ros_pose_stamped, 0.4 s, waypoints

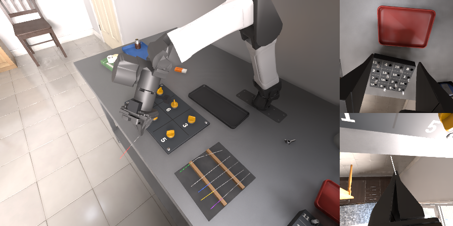R 535 -449 62, 57 23 -79, -41 91 -3, 0. L 259 47 138, 2 -4 -100, 5 100 -3, 75. Camera 646 -159 496, -40 -52 -75, -78 62 -1
right_pose: {position: {x: 0.5352, y: -0.4494, z: 0.0616}, orientation: {x: -0.201, y: 0.924, z: 0.055, w: 0.321}}
right_gripper: {position: 0.0000}
left_pose: {position: {x: 0.2592, y: 0.0472, z: 0.1381}, orientation: {x: 0.022, y: 1.000, z: -0.017, w: 0.011}}
left_gripper: {position: 0.0750}

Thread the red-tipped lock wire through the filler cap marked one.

right_pose: {position: {x: 0.5359, y: -0.4775, z: 0.0425}, orientation: {x: -0.201, y: 0.924, z: 0.055, w: 0.321}}
left_pose: {position: {x: 0.2592, y: 0.0465, z: 0.1387}, orientation: {x: 0.018, y: 1.000, z: -0.018, w: 0.011}}
